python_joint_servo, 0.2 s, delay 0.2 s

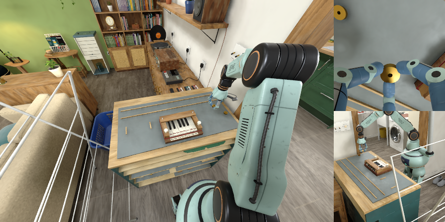R joints 29 35 88 3 53 -124, 487 -266 127, 0 0 -100, -7 100 0, 22, tips 0 -18 146, 17 10 146, -17 9 146. Torso joints 317. Base. Head -14 49. Camera 44 191 687, 64 -16 -75, -25 -97 0
arm.servo_j([0.501, 0.604, 1.542, 0.047, 0.927, -2.165])
arm.gripper.move(0.022)
arm.move_thumb(0.000, -0.018, 0.146)
arm.move_index(0.017, 0.010, 0.146)
arm.move_middle(-0.017, 0.009, 0.146)
torso.move(0.317)
base.move(0.000, 0.000, 0.000)
head.move(-0.250, 0.851)

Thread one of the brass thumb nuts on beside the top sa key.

arm.servo_j([0.375, 0.551, 1.634, 0.037, 0.882, -2.703])
arm.gripper.move(0.007)
arm.move_thumb(0.000, -0.009, 0.142)
arm.move_index(0.004, 0.001, 0.139)
arm.move_middle(-0.003, 0.002, 0.139)
